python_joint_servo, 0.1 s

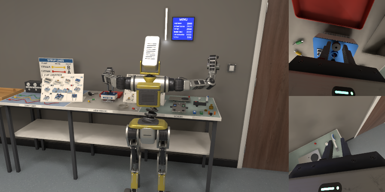R joints 78 62 -31 67 -127 86 8, 553 -587 1184, 65 -24 -72, -34 -94 0, 24. L joints 87 42 -80 38 -98 93 -11, 570 447 963, 0 0 -100, -12 -99 0, 36. Torso joints 417. Base. Camera -1668 -116 1591, 95 9 -29, 9 -100 1
right.servo_j([1.361, 1.091, -0.545, 1.165, -2.216, 1.509, 0.135])
right.gripper.move(0.024)
left.servo_j([1.513, 0.729, -1.397, 0.661, -1.703, 1.624, -0.198])
left.gripper.move(0.036)
torso.move(0.417)
base.move(0.000, 0.000, 0.000)

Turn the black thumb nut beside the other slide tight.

left.servo_j([1.509, 0.729, -1.385, 0.662, -1.712, 1.626, 0.282])
